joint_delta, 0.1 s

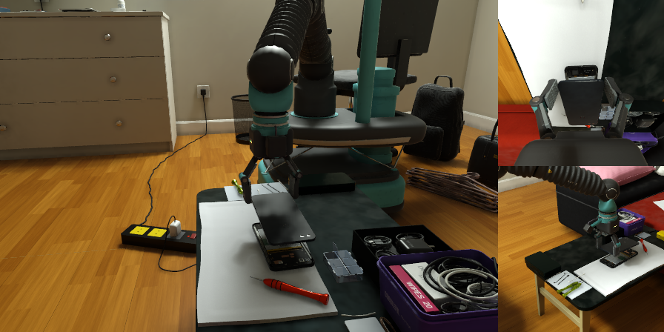R joints -66 61 55 0 64 -27, 356 682 72, -1 0 -100, -100 -6 1, 77. Torso joints 81. Camera 478 1311 350, -12 -94 -32, -99 13 -2

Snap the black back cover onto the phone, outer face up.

R499514525504438499498
